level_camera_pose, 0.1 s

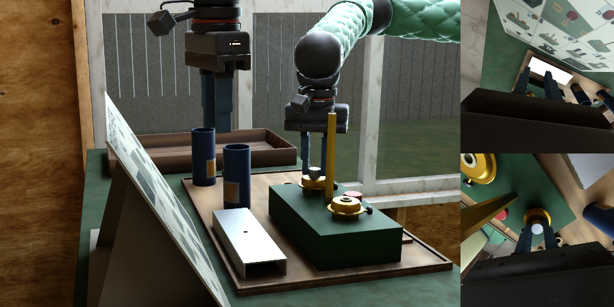R 157 273 962, 0 100 -1, -96 0 27, 23. L -19 136 721, 0 100 0, -44 0 90, 29. Camera 388, 0 24 97, 100 1 0
R539568491500600499404500527023 L495534430500600500456500590029

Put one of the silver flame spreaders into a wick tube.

R539568491500600499404500527038
